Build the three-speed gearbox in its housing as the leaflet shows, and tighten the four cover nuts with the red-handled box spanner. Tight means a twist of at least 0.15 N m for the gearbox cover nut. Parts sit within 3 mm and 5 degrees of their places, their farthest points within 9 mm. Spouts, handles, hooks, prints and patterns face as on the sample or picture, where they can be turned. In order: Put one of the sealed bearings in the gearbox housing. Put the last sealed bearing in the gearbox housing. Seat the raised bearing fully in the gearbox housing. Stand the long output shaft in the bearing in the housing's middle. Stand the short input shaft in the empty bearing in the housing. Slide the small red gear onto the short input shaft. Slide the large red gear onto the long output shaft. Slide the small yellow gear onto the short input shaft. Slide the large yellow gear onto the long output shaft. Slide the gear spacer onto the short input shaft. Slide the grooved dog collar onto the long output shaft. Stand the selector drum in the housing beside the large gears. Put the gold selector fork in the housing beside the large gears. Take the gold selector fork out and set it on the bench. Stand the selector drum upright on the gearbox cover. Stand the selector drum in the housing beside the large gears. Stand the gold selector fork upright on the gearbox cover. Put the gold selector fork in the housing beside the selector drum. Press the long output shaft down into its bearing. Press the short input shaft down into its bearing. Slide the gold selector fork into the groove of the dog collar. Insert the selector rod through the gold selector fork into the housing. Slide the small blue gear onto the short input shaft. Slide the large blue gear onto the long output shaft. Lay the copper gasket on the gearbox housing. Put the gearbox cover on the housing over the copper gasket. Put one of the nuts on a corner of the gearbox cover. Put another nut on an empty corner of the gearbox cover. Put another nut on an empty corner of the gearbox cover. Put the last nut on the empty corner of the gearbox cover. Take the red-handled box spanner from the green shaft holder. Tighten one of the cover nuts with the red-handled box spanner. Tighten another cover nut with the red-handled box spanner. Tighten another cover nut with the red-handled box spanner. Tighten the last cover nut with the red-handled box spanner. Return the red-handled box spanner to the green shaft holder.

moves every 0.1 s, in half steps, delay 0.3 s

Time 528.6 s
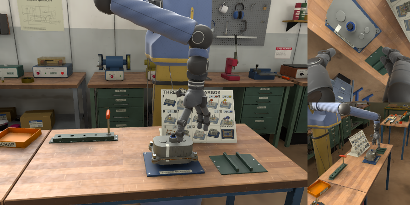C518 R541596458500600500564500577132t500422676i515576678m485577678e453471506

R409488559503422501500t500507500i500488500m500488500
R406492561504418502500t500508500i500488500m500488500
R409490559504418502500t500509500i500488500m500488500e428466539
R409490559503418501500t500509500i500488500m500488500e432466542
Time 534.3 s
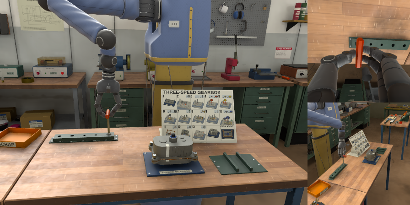C518 R447602516496600499401496486012t500483676i515517678m485517678e369465566

R503452486
R514452455
R529460424500502500500e538474449
R548470405e560474423
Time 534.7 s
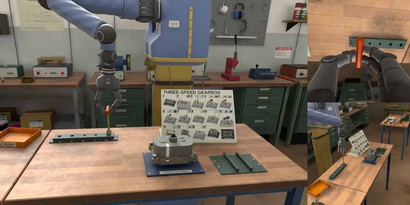C518 R447596515496600499401496486012t500483676i515517678m485517678e368463567

R564476397499504503500e567478416
R574478400e577488412
R577478405498504501500e577492420
R580478410e580490425
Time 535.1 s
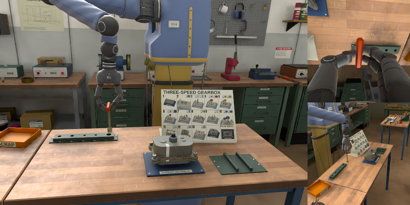C518 R452588501496600500401496487012t500483676i515517678m485517678e375458558

R583480415499502498500e583492430
R589478416499504498500
R592476417497504499500
R597476421
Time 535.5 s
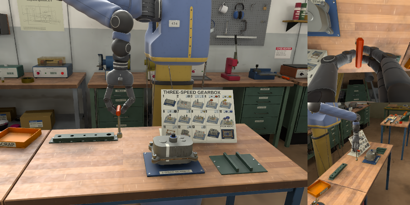C518 R468584479495600500401495490012t500483676i515517678m485517678e393455539

R598476423498502501500
R594478435
R584484446497502499500
R558502468e558506472
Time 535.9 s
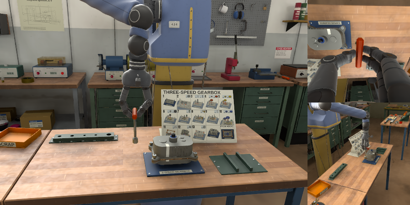C518 R488580461496600500400496492012t500483676i515517678m485517678e413453524

R527522487e534514483
R509524499e515522490
R501518502
R501506502
